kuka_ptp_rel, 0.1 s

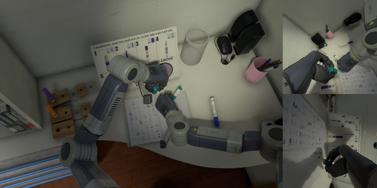R joints 2 61 -101 74 3 -61 34, 557 71 67, 58 -38 -72, 56 83 1, 13, tips 15 33 124, 23 62 125, 6 61 125, -10 43 56, -22 42 51. L joints 36 60 -51 85 69 -89 -28, 541 143 240, -1 2 -100, -51 86 2, 10, tips 15 -32 124, 24 -57 126, 6 -57 125, -10 -43 56, -22 -42 51. Torso joints 580. Base. Camera 137 178 1132, 39 1 -92, 7 -100 1

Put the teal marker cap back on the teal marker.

R: PTP_REL {A1 2.10, A2 0.51, A3 2.68, A4 1.00, A5 6.84, A6 0.96, A7 -0.58}
R: GRIP(0.0)
L: GRIP(0.0)
